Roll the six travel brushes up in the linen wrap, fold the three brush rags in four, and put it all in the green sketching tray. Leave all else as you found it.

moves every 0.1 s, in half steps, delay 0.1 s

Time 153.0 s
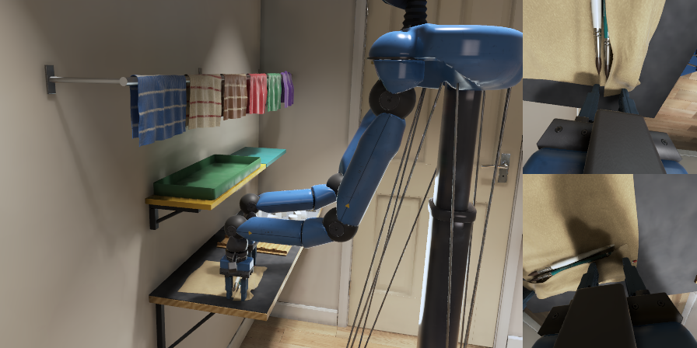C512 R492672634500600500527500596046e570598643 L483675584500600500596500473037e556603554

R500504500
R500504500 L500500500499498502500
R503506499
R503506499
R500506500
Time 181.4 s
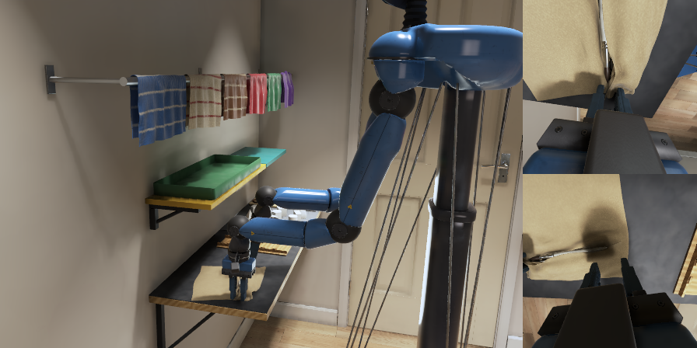C512 R493663634480598505501495600040e584604643 L484675583499600500596501473020e557603553

hold
L500500500500500500495
hold
L500498500500500500497
hold
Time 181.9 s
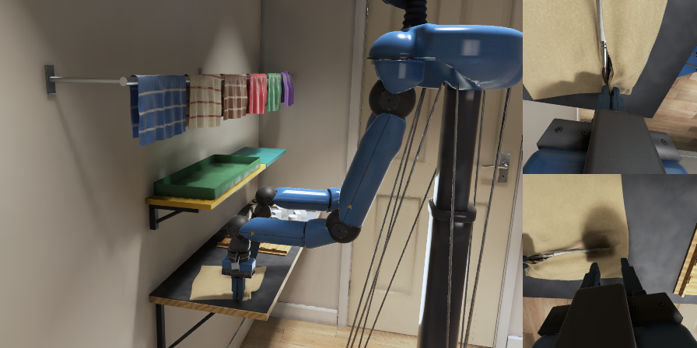C512 R493663634480598505501495600040e584604643 L484675583499600500596501473007e557603553

hold
hold
L500500500500500500497
hold
hold
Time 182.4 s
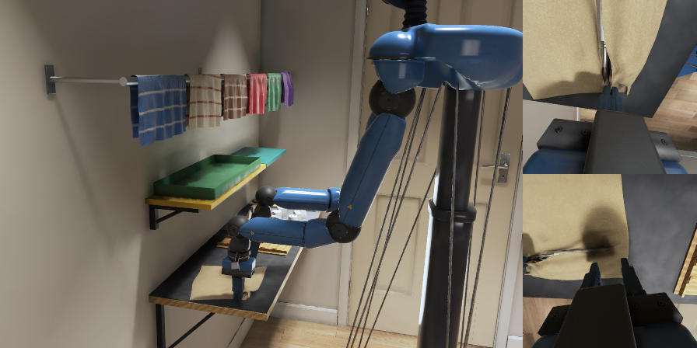C512 R493663634480598505501495600040e584604643 L484675583499600500596501473002e557603553

L503496499500500500504
L503490499
L503486499
L504482499
L504482499
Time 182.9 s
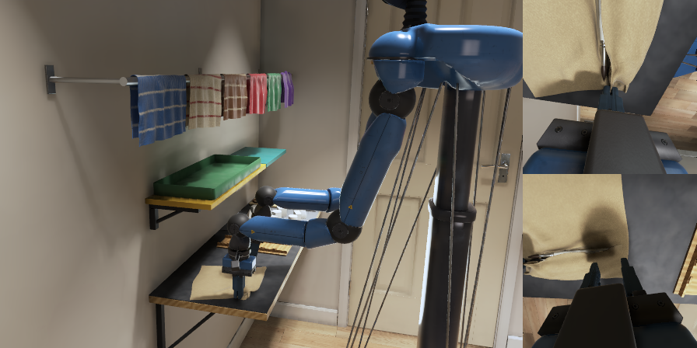C512 R493663634480598505501495600040e584604643 L485673583500600500596501473003e558603553

L505484498
L508484496499500502500
L510484495502500507500
L515486495504500514500
L517484493504500518500
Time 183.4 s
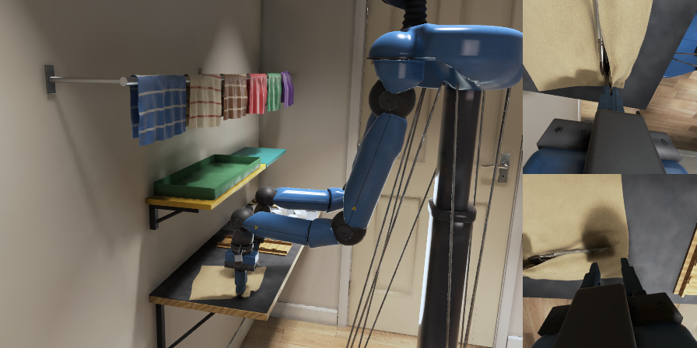C512 R493663634480598505501495600040e584604643 L486669582497600501596503473003e562604551

L519484494506502519500
L517486493506502519500
L515490495505500517500
L510492497504500512500
L504496499502500507500
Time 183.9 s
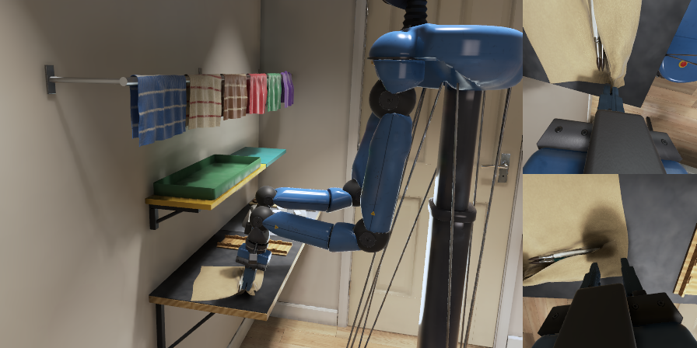C512 R494662634480598505501495600040e584604643 L491665581480598505594521473003e576607545

hold
hold
hold
L497502501501500498490
L495506502499500496500
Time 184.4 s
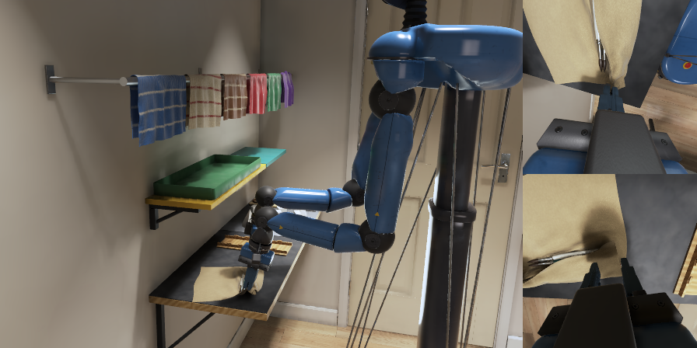C512 R493663634480598505501495600040e584604643 L492664581477597506593524474003e578607545

L492508504498500493500
L490510505497500490500
L488512504497500490500
L487512506497498490500
L489512507497498490500
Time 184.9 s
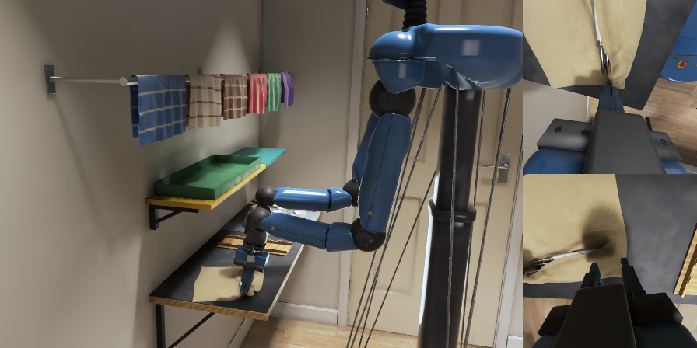C512 R493663634480598505501495600040e584604643 L489667582484599504595517473002e572606547

L490510505499500491500
L490510505499500491500
L490512505497500490500
L488512504496500492500
L488512504498500493500
